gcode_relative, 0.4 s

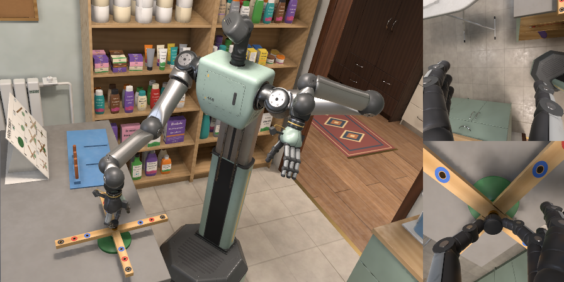R 665 -111 955, 0 0 -100, -96 -28 0, 24, tips 0 -23 144, 23 78 145, 0 19 146, -23 79 145. L 361 392 1350, 42 3 -91, -59 -75 -29, 126, tips 0 76 145, 23 -74 147, 0 -74 147, -23 -74 147. Base. Camera 1455 697 2151, -73 -39 -56, -55 82 14

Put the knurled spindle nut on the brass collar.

T1 G91 G1 X-0.3 Y-0.2 Z-4.3 A0.0 B0.0 C0.0 S9.1
T2 G91 G1 X-0.5 Y0.3 Z0.0
